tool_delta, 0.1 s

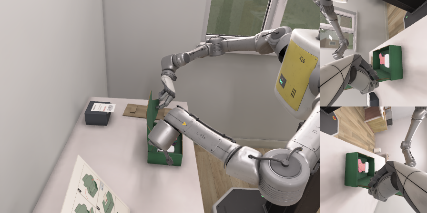R 27 651 1047, -59 73 -36, 52 0 -85, 0, tips 17 42 133, 26 55 134, 8 60 135, -11 45 61. L 7 653 785, -53 72 44, -64 0 -77, 0, tips 17 -43 133, 25 -56 134, 6 -62 135, -11 -65 130. Base. Camera 1598, 3 53 85, 100 -6 0

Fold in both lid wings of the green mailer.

R503504499511502512500t502523490i497490496m498487494r500500500 L502495498489502488500t502477489i497513494m500510495r500501500
